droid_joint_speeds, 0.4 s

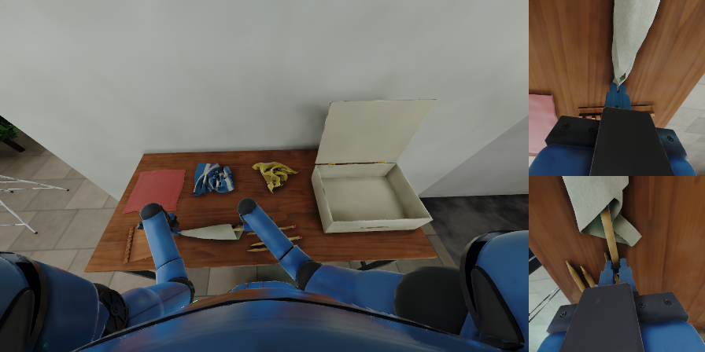R joints -38 11 83 0 -94 -52, 412 49 33, 0 0 -100, 100 0 0, 13. L joints 31 4 90 0 -95 -123, 410 414 27, 0 0 -100, -100 3 0, 3. Torso joints 756. Base. Camera 104 -3 874, 60 -3 -80, -4 -100 0

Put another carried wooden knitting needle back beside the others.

[0.05, -0.05, 0.06, 0.00, -0.01, -0.05, 0.93, 0.00, 0.00, 0.00, 0.00, 0.00, 0.00, 1.00, 0.000, 0.000, 0.000, 0.000]
